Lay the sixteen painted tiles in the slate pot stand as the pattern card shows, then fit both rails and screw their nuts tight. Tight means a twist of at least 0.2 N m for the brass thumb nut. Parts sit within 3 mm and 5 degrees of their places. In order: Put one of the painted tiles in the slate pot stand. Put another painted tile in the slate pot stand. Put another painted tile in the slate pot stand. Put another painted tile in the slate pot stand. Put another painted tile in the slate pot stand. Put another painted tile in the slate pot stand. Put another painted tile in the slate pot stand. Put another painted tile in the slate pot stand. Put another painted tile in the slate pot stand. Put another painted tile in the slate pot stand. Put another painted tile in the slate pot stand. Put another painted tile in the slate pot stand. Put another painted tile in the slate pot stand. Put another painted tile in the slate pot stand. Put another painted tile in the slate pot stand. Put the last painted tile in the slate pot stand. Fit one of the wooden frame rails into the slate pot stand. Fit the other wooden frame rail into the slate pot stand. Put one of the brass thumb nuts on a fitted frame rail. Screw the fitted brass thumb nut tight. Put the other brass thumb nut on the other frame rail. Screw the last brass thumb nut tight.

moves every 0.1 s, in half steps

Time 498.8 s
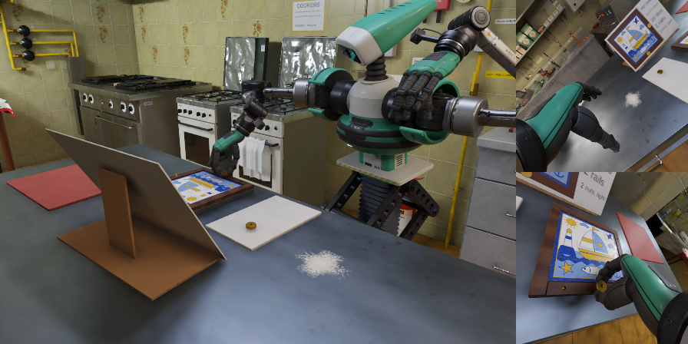C520 R474608540497600499402497481017t513532623i523561624m507567626r490542557l478541551e497558634 L580544443488599492582515555096t515512623i521394624m504394625r487393622l472396602e674552462

R498500500502608500500t508528489m499479491
R500500504502592500500t505526489r499501499
R502500502502560500500t500520492i499492497m500485493
R502500500504526500500t498518494i498493498m499486494
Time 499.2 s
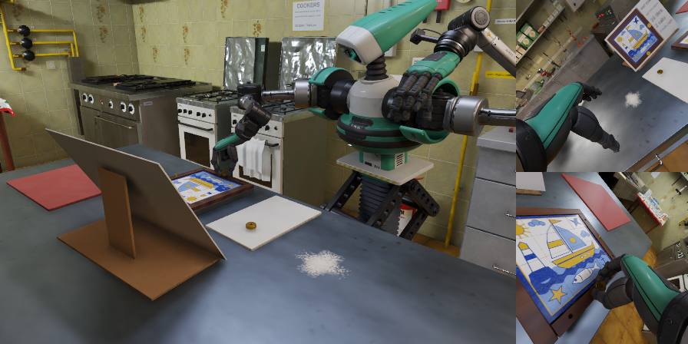C520 R474608540497600501407497537016t519532624i524561624m506564625r490542556l478542551e493559616 L580544443488599492582515555096t515512623i521394624m504394625r487393622l472396602e674551462

Rt497518494r500501500
Rt497518494
R504500502500500500500t497516495i499493498m500488495
Rt499507498i500497499m500494498
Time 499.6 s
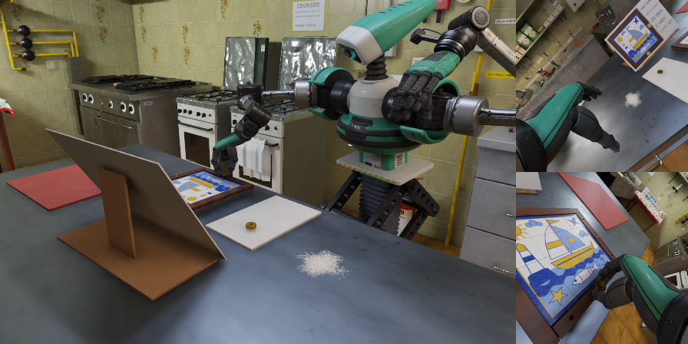C520 R474608540497600501408496538016t519532624i523562625m506564626r490543556l478542551e493559615 L580544443488599492582515555096t515512623i521394624m504394625r487393622l472396602e674551462

Rt501500500i501500500m499500500r500499500
Rt500499500i500501500m500501500
Rt500498500i499502500m500501500
Rt499498500i499502500m500502500
Rt500496500i499503500m500503500
Rt497490500i500508500m500508499r500499504l500499504
